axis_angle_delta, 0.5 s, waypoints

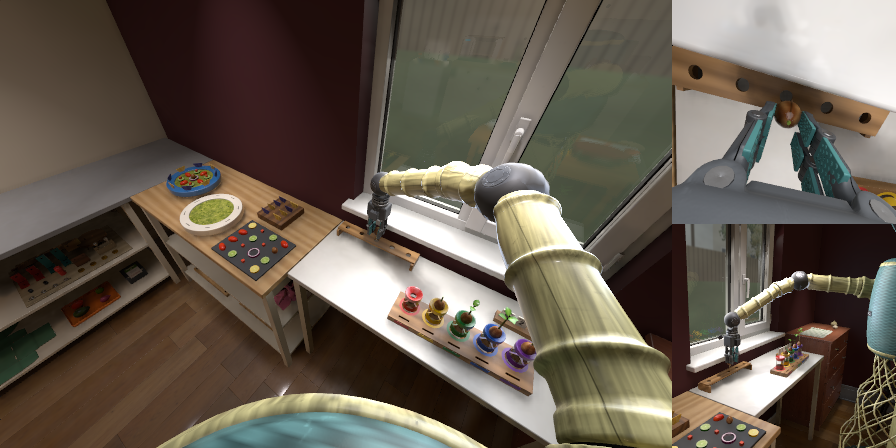R 938 36 923, 0 0 -100, -39 -92 0, 32. Base. Camera 132 19 1664, 73 17 -67, 23 -97 0

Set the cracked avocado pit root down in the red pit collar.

position: -17.2 -9.2 5.8; rotation: 0.00 0.00 -1.00 30.2; gripper: 2.7
base: 0.0 0.0 0.0
